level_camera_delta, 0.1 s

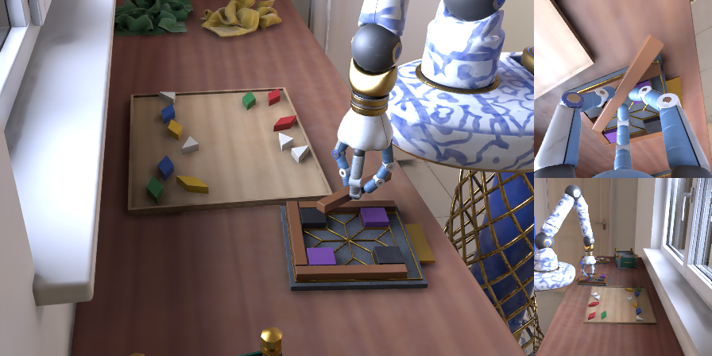R 173 597 908, 0 100 0, 65 0 -76, 22, tips 0 -22 146, 15 9 145, -15 9 145. Base. Camera 667, 1 54 84, 100 -3 0

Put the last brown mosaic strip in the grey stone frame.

R514500484500481500485t500505498i496496498m504497498 B500500500
